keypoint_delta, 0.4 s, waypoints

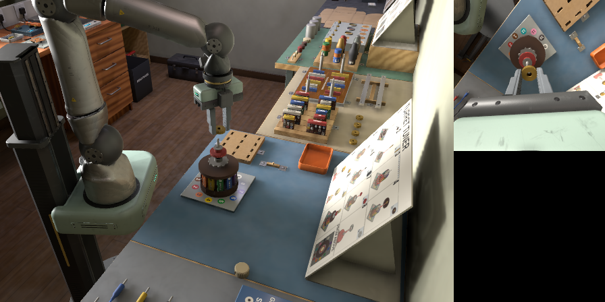R -23 502 837, 1 100 0, 88 -1 48, 28. Base. Camera 703, 0 57 82, 100 1 0

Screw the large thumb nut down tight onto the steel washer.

R496510500503499501494500497 B500500500
